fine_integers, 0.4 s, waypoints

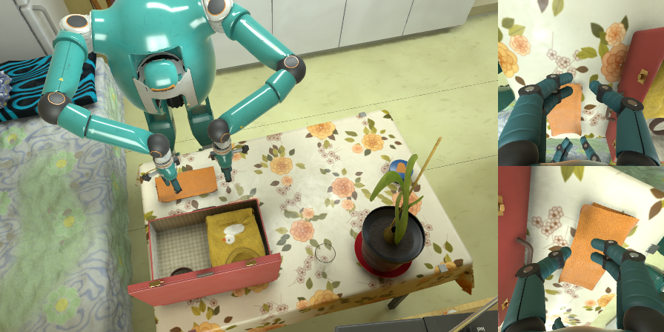R 442 -30 83, 1 -1 -100, -91 -42 0, 29, tips 0 -23 146, 12 23 147, -12 22 147. L 446 162 103, 2 0 -100, 100 0 2, 24, tips 0 21 146, 12 -20 147, -12 -20 147. Base. Camera 1206 162 1290, -55 6 -84, 18 98 -5
44200,-2997,8278,26451,-16937,155,2864,0,-2323,14575,1151,2281,14722,-1151,2221,14680,44597,16189,10286,22108,22172,237,2406,0,2129,14579,1151,-1993,14677,-1152,-1980,14671,0,0,0

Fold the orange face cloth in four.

41658,3870,8334,29508,-10432,150,2875,0,-2332,14571,1151,2293,14716,-1152,2234,14675,42030,23939,13038,22129,22183,212,2407,0,2120,14580,1152,-1946,14657,-1152,-1988,14666,1,14,-1
